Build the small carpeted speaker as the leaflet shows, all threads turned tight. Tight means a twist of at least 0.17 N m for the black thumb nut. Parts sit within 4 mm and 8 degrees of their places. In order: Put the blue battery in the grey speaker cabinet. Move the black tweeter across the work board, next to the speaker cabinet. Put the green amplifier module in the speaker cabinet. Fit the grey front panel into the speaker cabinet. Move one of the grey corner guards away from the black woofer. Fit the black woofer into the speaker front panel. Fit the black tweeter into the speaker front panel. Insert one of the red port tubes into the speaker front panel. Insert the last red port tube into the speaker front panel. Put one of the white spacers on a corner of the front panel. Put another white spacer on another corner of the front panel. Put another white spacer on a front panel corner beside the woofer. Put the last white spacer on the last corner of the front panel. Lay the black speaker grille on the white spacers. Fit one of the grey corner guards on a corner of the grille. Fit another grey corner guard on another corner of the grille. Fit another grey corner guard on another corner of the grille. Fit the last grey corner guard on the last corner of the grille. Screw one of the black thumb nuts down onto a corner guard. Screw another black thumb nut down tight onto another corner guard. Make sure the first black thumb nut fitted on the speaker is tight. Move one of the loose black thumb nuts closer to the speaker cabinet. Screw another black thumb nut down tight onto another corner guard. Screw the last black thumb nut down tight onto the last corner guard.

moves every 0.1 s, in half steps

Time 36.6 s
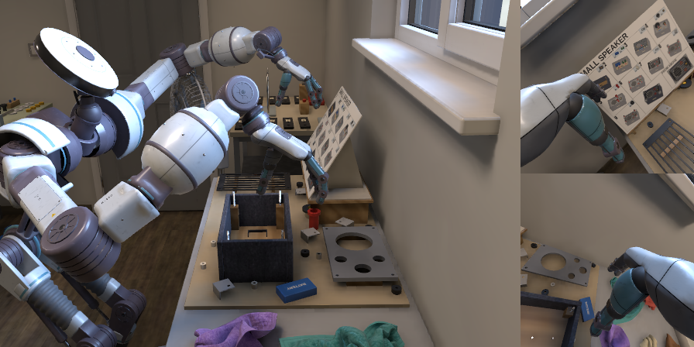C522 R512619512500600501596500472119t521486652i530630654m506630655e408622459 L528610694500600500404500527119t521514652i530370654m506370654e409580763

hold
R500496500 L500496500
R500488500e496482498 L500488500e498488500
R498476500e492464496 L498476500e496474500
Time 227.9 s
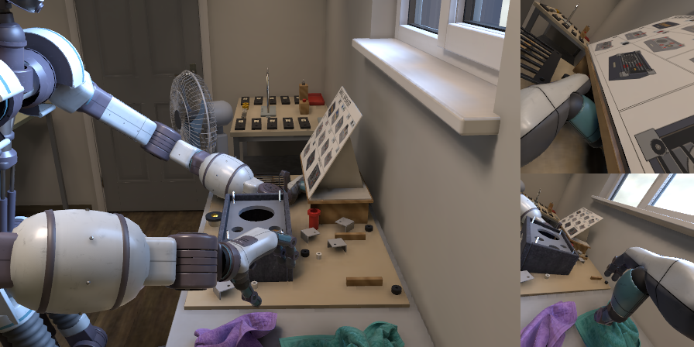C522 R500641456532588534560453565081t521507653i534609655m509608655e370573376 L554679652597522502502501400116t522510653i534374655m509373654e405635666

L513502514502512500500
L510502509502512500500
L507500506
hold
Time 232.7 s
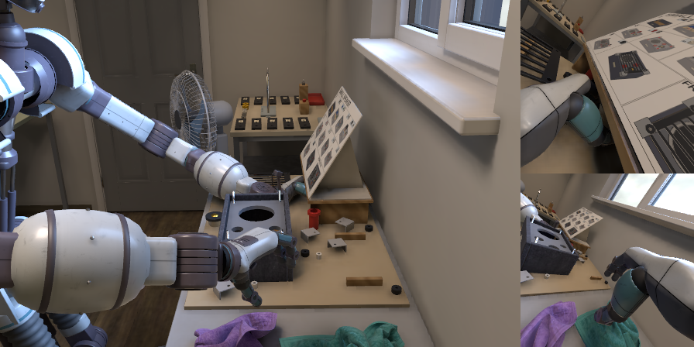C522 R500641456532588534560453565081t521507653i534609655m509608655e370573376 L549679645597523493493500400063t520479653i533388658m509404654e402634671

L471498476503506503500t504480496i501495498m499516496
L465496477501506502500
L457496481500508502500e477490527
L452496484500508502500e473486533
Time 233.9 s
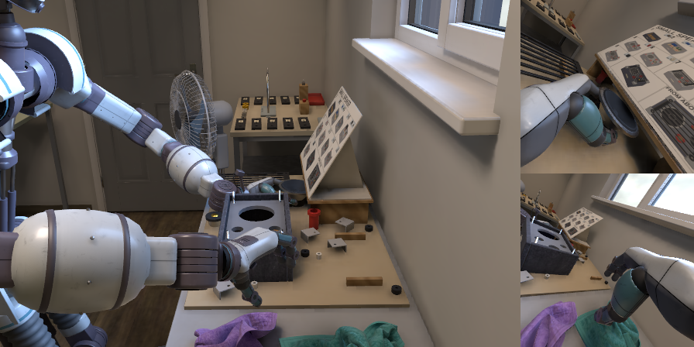C522 R500641456532588534560453565081t521507653i534609655m509608655e370573376 L521678636594527479478502402063t521479653i533387658m509404654e384628687

L446498495500504498500
L443498496501502496500
L444498494500502494500
L442500494
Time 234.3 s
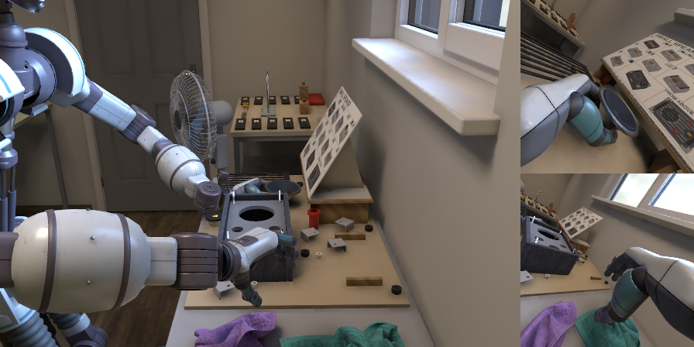C522 R500641456532588534560453565081t521507653i534609655m509608655e370573376 L509678635594525477476502403063t521479653i533387658m509404654e377627691

L443502496499500496500
L450504496e481494512
L460506496e487494509
L478502497500500500500
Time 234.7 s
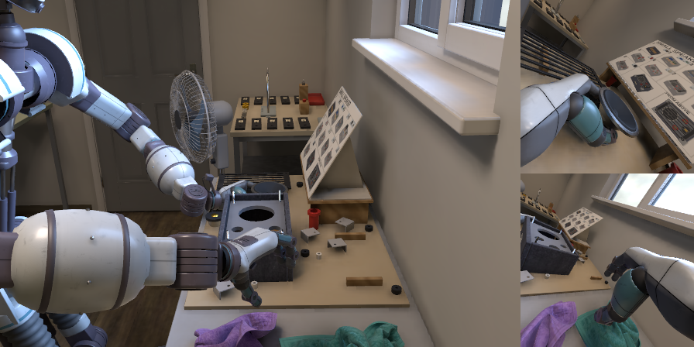C522 R500641456532588534560453565081t521507653i534609655m509608655e370573376 L498679634595523478476503403063t521479653i533387658m509404654e372626694

hold
hold
hold
L500502500t502485498m500512498
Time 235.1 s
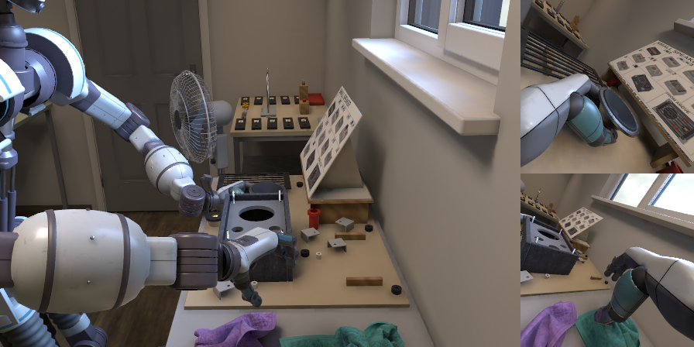C522 R500641456532588534560453565081t521507653i534609655m509608655e370573376 L497679634595523478476502403063t521479653i533387658m509404654e372625694

Lt501495500i500499500m500504500
Lt500501500m499500500
Lm500500499
Lt500501500i500498500m500500499
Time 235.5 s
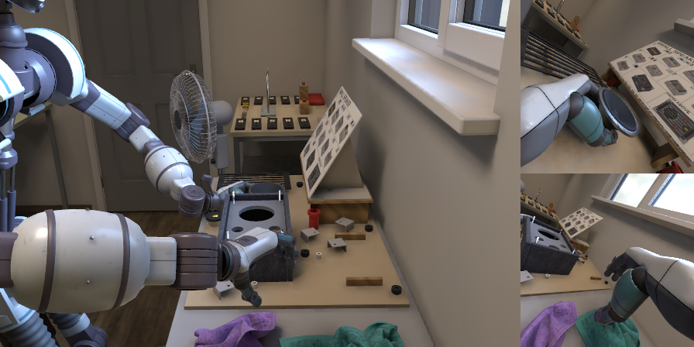C522 R500641456532588534560453565081t521507653i534609655m509608655e370573376 L497679634595523478476502403066t521481653i532386658m508402655e371626694

Lt500501500m500499500
Lt500503500m500498500
L498500500t500509500i501494499m500491500
L487496501496496501500t500515500i502487497m500485500
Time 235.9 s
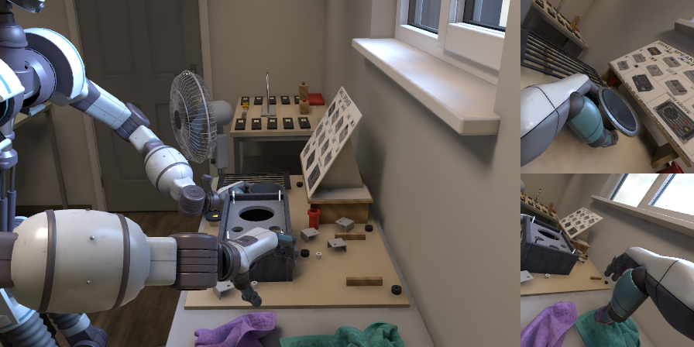C522 R500641456532588534560453565081t521507653i534609655m509608655e370573376 L497679634595523477476502403072t521484653i532385658m509398655e371626694

L474490504491490502500t500519500i502484495m500482500
L464484505489488501500t500517500i502484495m500484500
L457480506489488503500t501515499i501491497m500485499
L455476505493490502500i500497499m500487499
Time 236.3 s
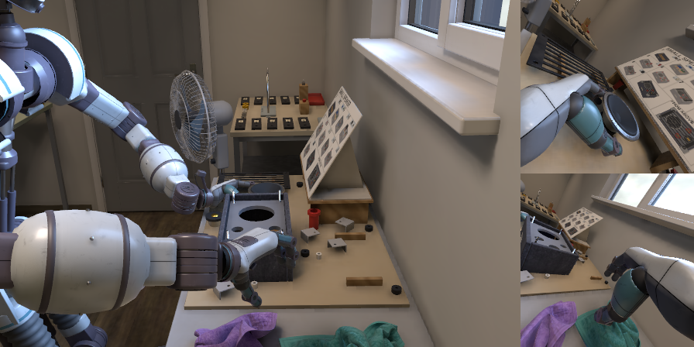C522 R500641456532588534560453565081t521507653i534609655m509608655e370573376 L490677635596523483484495401113t521506653i534368653m509377655e368625695

L454472503496494501500m500490499
L451464496500498500500t500502500m500498500e485472521
L451454492502502500500m500503500
L449446489507508498500
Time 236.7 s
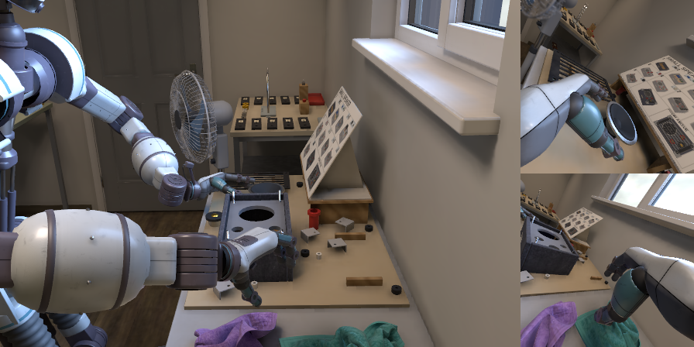C522 R500641456532588534560453565081t521507653i534609655m509608655e370573376 L480669635596524485486494401119t521511652i534370653m509370654e364619699

L446444486511512497500
L452444486511514497500
L462452488509512496500
L477472492
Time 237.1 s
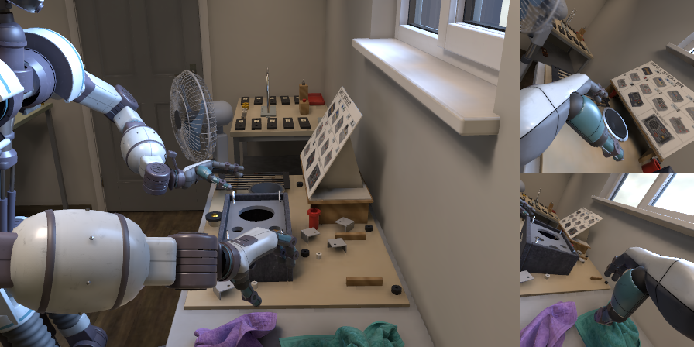C522 R500641456532588534560453565081t521507653i534609655m509608655e370573376 L470658631595524478477501403119t521511653i534370653m509372654e360610705

hold
L502500500500502498500
hold
hold
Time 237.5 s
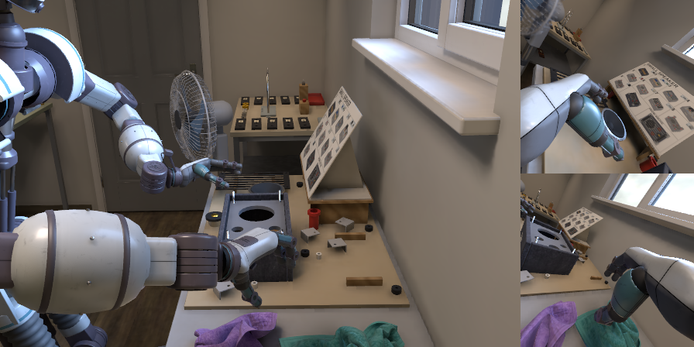C522 R500641456532588534560453565081t521507653i534609655m509608655e370573376 L469657631595523477476502403119t521511653i534370653m509372654e359609706

L504502507510510502500t500496500i500504501m500503500
L509502515519520507500t500492500i500508501m500506500
L513502522527528507500t500490501i500510501m500509501
L513502522533532508500t500490500i500510500m500510500
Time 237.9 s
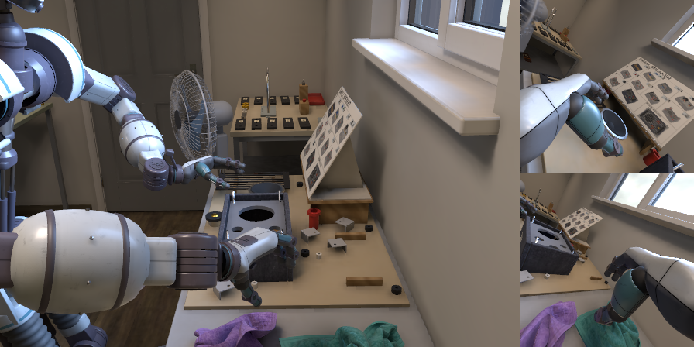C522 R500641456532588534560453565081t521507653i534609655m509608655e370573376 L470657633590529469464513407105t522504653i534378655m509378654e358601709

L513502524537536507500t500489500i500510500m500511500
L513500522538540505500t500489500i500510500m500511500
L514500520538540503500t500489500i500510500m500511500
L514502520539540501500t500489500i500511500m500511500
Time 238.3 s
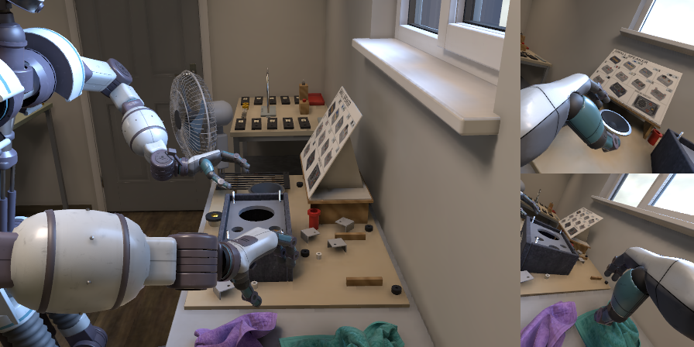C522 R500641456532588534560453565081t521507653i534609655m509608655e370573376 L473658637579543456441534427078t522490653i534391655m509392654e355586714

L512502517540540498500t500489500i500511500m500511500
L512502517538540495500t500490500i500511500m500511500
L512502517539540493500t500491500i500511500m500511500
L510502517537540491500t500492500i500511500m500511500
